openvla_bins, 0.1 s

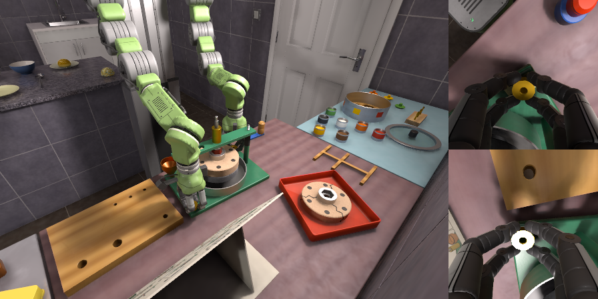R -97 168 700, -1 80 59, -50 -52 69, 5, tips 19 -11 145, 18 10 146, -18 11 146, -18 -12 146. L 38 -9 942, -1 80 60, 100 0 1, 7, tips 19 12 146, 18 -11 146, -18 -11 145, -18 11 146. Base. Camera 590, 1 -80 -59

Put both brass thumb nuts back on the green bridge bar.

128 124 125 128 128 128 0 128 128 128 128 128 128 128 128 128 128 128 128 128 122 124 128 125 126 0 128 128 128 128 129 128 128 129 128 128 128 128 128 128 128
